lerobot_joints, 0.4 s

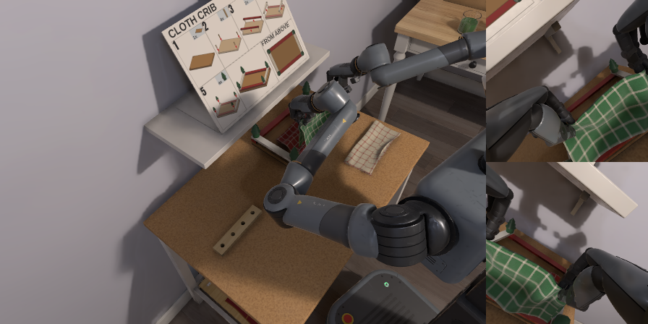R joints 83 76 -95 113 53 -42 69, 641 -194 175, 6 5 -100, 99 13 6, 0, tips 17 32 124, 24 48 124, 6 48 125, -14 43 56. L joints 57 28 -58 102 24 -93 79, 609 -16 173, 7 -2 -100, -99 -13 -7, 0, tips 16 -34 124, 24 -51 125, 6 -50 126, -14 -43 56. Torso joints 645. Base. Camera -42 614 1058, 55 -32 -77, -59 -80 -9
{"right_j1.pos": 82.8, "right_j2.pos": 76.3, "right_j3.pos": -94.5, "right_j4.pos": 113.0, "right_j5.pos": 53.3, "right_j6.pos": -42.0, "right_j7.pos": 69.0, "right_grip.pos": 0, "right_thumb_x.pos": 16.6, "right_thumb_y.pos": 32.1, "right_thumb_z.pos": 123.6, "right_index_x.pos": 23.5, "right_index_y.pos": 47.7, "right_index_z.pos": 123.7, "right_middle_x.pos": 5.6, "right_middle_y.pos": 48.2, "right_middle_z.pos": 124.9, "right_ring_x.pos": -13.5, "right_ring_y.pos": 42.6, "right_ring_z.pos": 56.4, "left_j1.pos": 56.7, "left_j2.pos": 28.1, "left_j3.pos": -57.8, "left_j4.pos": 102.2, "left_j5.pos": 23.7, "left_j6.pos": -92.7, "left_j7.pos": 78.9, "left_grip.pos": 0, "left_thumb_x.pos": 15.8, "left_thumb_y.pos": -34.3, "left_thumb_z.pos": 124.2, "left_index_x.pos": 23.8, "left_index_y.pos": -51.4, "left_index_z.pos": 125.2, "left_middle_x.pos": 5.6, "left_middle_y.pos": -49.6, "left_middle_z.pos": 125.7, "left_ring_x.pos": -13.5, "left_ring_y.pos": -42.6, "left_ring_z.pos": 56.4, "t1.pos": 645.2, "forward.pos": 0.0, "left.pos": 0.0, "turn_left.pos": 0.0}

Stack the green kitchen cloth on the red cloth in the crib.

{"right_j1.pos": 80.1, "right_j2.pos": 72.2, "right_j3.pos": -94.5, "right_j4.pos": 107.8, "right_j5.pos": 50.1, "right_j6.pos": -39.6, "right_j7.pos": 70.3, "right_grip.pos": 0, "right_thumb_x.pos": 17.9, "right_thumb_y.pos": 45.5, "right_thumb_z.pos": 118.9, "right_index_x.pos": 22.5, "right_index_y.pos": 41.2, "right_index_z.pos": 120.8, "right_middle_x.pos": 5.6, "right_middle_y.pos": 41.0, "right_middle_z.pos": 121.0, "right_ring_x.pos": -13.4, "right_ring_y.pos": 42.6, "right_ring_z.pos": 56.3, "left_j1.pos": 56.9, "left_j2.pos": 27.9, "left_j3.pos": -59.9, "left_j4.pos": 97.5, "left_j5.pos": 22.6, "left_j6.pos": -87.7, "left_j7.pos": 78.9, "left_grip.pos": 0, "left_thumb_x.pos": 17.9, "left_thumb_y.pos": -50.2, "left_thumb_z.pos": 119.3, "left_index_x.pos": 22.9, "left_index_y.pos": -43.4, "left_index_z.pos": 122.4, "left_middle_x.pos": 5.6, "left_middle_y.pos": -41.4, "left_middle_z.pos": 121.5, "left_ring_x.pos": -13.3, "left_ring_y.pos": -41.8, "left_ring_z.pos": 56.8, "t1.pos": 646.3, "forward.pos": 0.0, "left.pos": 0.0, "turn_left.pos": 0.0}
